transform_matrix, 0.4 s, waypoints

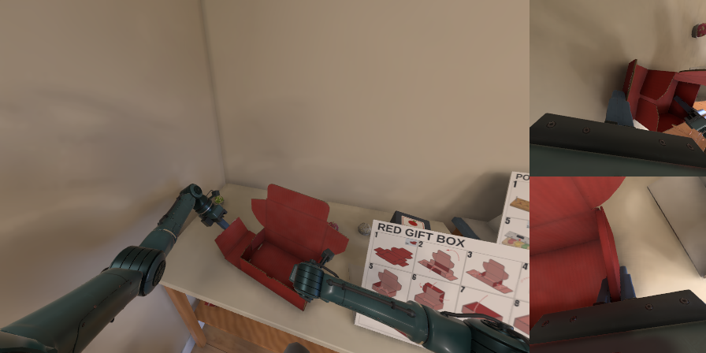R 439 -92 804, 44 -19 -88, -40 -92 0, 9. L 588 233 836, 3 -58 -82, -34 -77 53, 0. Base. Camera 116 14 1395, 84 13 -52, 15 -99 0
right matrix: 0.804 -0.398 0.441 0.439 -0.350 -0.917 -0.190 -0.092 0.480 -0.002 -0.877 0.804; gripper: 0.009
left matrix: 0.940 -0.340 0.029 0.588 -0.262 -0.774 -0.577 0.233 0.219 0.535 -0.816 0.836; gripper: 0.000
base: 0.000 0.000 0.000

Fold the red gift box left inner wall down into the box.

right matrix: 0.797 -0.399 0.454 0.438 -0.340 -0.917 -0.208 -0.096 0.499 0.012 -0.866 0.789; gripper: 0.007
left matrix: 0.948 -0.317 -0.002 0.582 -0.244 -0.724 -0.645 0.215 0.203 0.612 -0.764 0.836; gripper: 0.001
